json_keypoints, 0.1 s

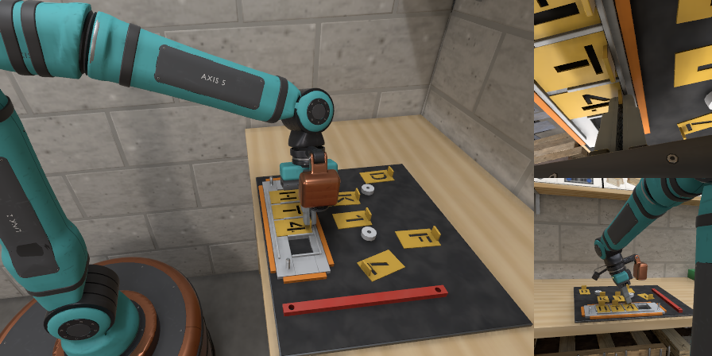R 564 187 38, 12 -35 -93, 94 34 -1, 3. Camera 605 -293 507, -21 77 -60, 97 24 -3
{"arm": {"points": [549.5, 229.3, 149.3, 553.5, 182.9, 38.1, 575.1, 190.8, 38.0]}}

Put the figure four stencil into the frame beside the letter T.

{"arm": {"points": [550.0, 230.0, 149.5, 547.0, 181.0, 38.3, 582.6, 194.1, 38.1]}}
